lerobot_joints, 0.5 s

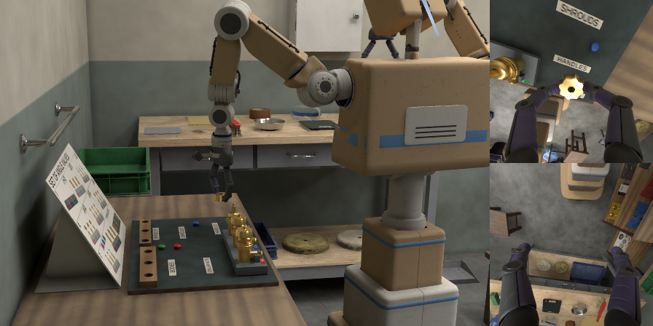R joints 156 -13 -146 64 -63 85 63, 393 -113 452, 0 0 -100, 0 100 0, 126, tips 0 -74 146, 0 74 147. L joints -12 135 -52 133 -14 2 -50, 149 522 114, 1 1 -100, 97 24 1, 34, tips 0 26 145, 0 -25 146. Torso joints 517. Base. Camera -1484 967 609, 93 -29 -23, -30 -95 1
{"right_j1.pos": 155.6, "right_j2.pos": -12.9, "right_j3.pos": -146.0, "right_j4.pos": 64.2, "right_j5.pos": -62.7, "right_j6.pos": 85.3, "right_j7.pos": 63.3, "right_grip.pos": 100, "right_thumb_x.pos": 0.0, "right_thumb_y.pos": -74.4, "right_thumb_z.pos": 146.1, "right_index_x.pos": 0.0, "right_index_y.pos": 73.6, "right_index_z.pos": 146.7, "left_j1.pos": -11.9, "left_j2.pos": 135.2, "left_j3.pos": -52.4, "left_j4.pos": 132.5, "left_j5.pos": -13.8, "left_j6.pos": 2.1, "left_j7.pos": -50.4, "left_grip.pos": 27, "left_thumb_x.pos": 0.0, "left_thumb_y.pos": 25.6, "left_thumb_z.pos": 145.1, "left_index_x.pos": 0.0, "left_index_y.pos": -24.9, "left_index_z.pos": 145.9, "t1.pos": 517.0, "forward.pos": 0.0, "left.pos": 0.0, "turn_left.pos": 0.0}

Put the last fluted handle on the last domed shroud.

{"right_j1.pos": 155.5, "right_j2.pos": -12.9, "right_j3.pos": -146.0, "right_j4.pos": 64.1, "right_j5.pos": -62.7, "right_j6.pos": 85.2, "right_j7.pos": 63.3, "right_grip.pos": 100, "right_thumb_x.pos": 0.0, "right_thumb_y.pos": -74.4, "right_thumb_z.pos": 146.1, "right_index_x.pos": 0.0, "right_index_y.pos": 73.6, "right_index_z.pos": 146.8, "left_j1.pos": 6.9, "left_j2.pos": 144.4, "left_j3.pos": -81.4, "left_j4.pos": 139.8, "left_j5.pos": -10.9, "left_j6.pos": 5.1, "left_j7.pos": -70.2, "left_grip.pos": 15, "left_thumb_x.pos": 0.0, "left_thumb_y.pos": -1.5, "left_thumb_z.pos": 134.2, "left_index_x.pos": 0.0, "left_index_y.pos": 14.2, "left_index_z.pos": 126.9, "t1.pos": 517.3, "forward.pos": 0.1, "left.pos": 0.0, "turn_left.pos": 0.0}
